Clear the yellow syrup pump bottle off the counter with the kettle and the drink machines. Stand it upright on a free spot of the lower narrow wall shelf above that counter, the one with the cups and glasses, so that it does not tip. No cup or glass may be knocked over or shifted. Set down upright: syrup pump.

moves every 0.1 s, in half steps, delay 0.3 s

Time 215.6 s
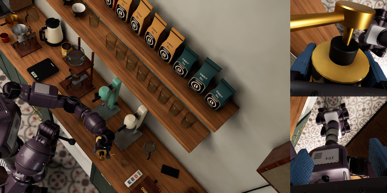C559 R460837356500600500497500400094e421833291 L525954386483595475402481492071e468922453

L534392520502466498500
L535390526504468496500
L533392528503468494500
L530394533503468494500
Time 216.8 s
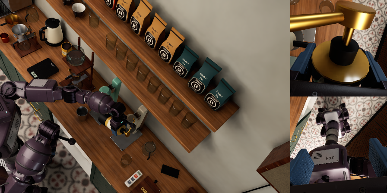C559 R460837356500600500497500400094e421833291 L549885403521593469434491426071e468877452

L499404564506470483500e481444526
L496404569506470483500e479450527
L492406571504470483500e477456529
L486408574504470481500e478460537
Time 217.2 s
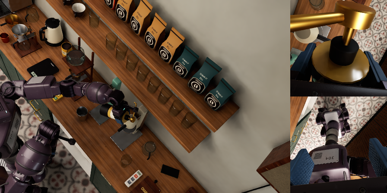C559 R460837356500600500497500400094e421833291 L552865416540589478453499412071e464866458

L480414577504470481500e479466543
L477418579504472481500e475470547
L471420580504472481500e474470551
L465426582504470479500e474478557
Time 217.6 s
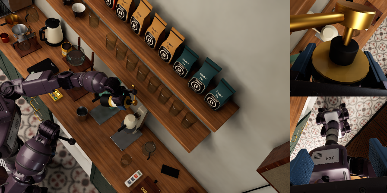C559 R460837356500600500497500400094e421833291 L551848430555583489471507404071e462861465

L459428583504472479500e472482559
L455434585504472479500e469486562
L451440586504472477500e467488566
L445446585504474477500e465494568
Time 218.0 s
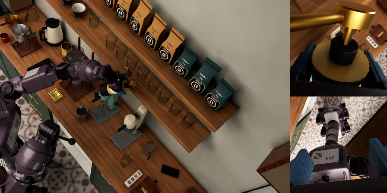C559 R460837356500600500497500400094e421833291 L545830449571570507498512401071e456855481

L441452585504474477500e461494569
L437458585504474477500
L433464586504474477500
L427468585506474477500
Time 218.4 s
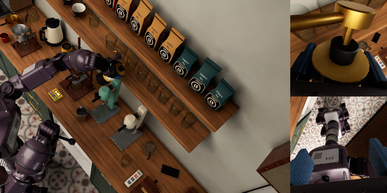C559 R460837356500600500497500400094e421833291 L534818468580555523520512403071e448854497

L425474583505474475500
L422480581505476475500
L421486581507476475500
L418490580509476475500e427518570
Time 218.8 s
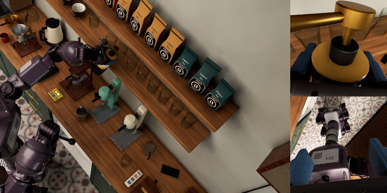C559 R460837356500600500497500400094e421833291 L520812487583537541541510409071e438856513

L418496578509478473500
L416500576509478475500
L416504574511478475500
L421508569510484481500
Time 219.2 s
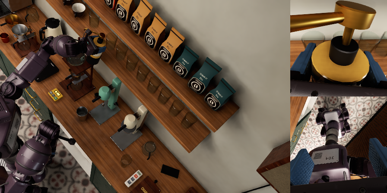C559 R460837356500600500497500400094e421833291 L503810504580517558558505418071e423861528

L430514562505492491500
L446514554502498498500
L463512548
L482508534
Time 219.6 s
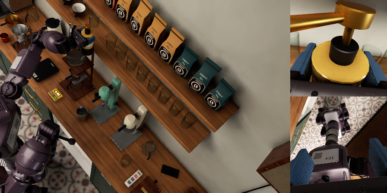C559 R460837357500600500497500400094e421833291 L486812520573500568568500427071e404866540

L494502515
hold
hold
hold
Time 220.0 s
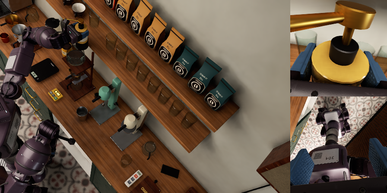C559 R460837357500600500497500400094e421833291 L479815529573499568568500427071e393867543

hold
hold
L498494498
hold
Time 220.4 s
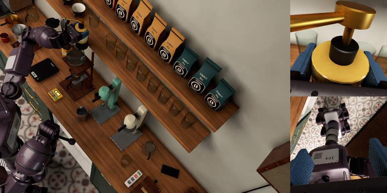C559 R460837356500600500497500400094e421833291 L479815529573500568568500427071e393867543

hold
hold
hold
hold
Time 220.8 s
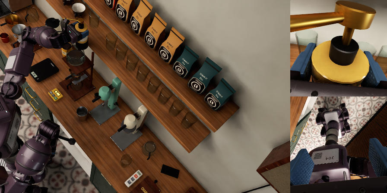C559 R460837356500600500497500400094e421833291 L479815529573500568568500427071e393867543

hold
L516494516
L536492534498500500500
L556494550498500502500
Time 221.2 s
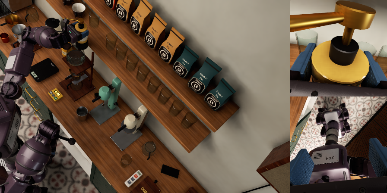C559 R460837357500600500497500400094e421833291 L479815529573500568568500427071e393867543

L565496557498500502500
L560496554498500502500e527500493
L549494547
L538492538
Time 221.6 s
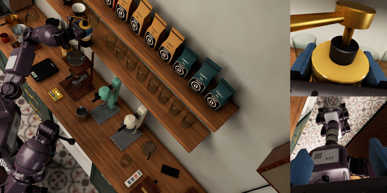C559 R460837357500600500497500400094e421833291 L488814538573501568568500427071e398868542

L532496531
L527500523
L520502516
L513506511
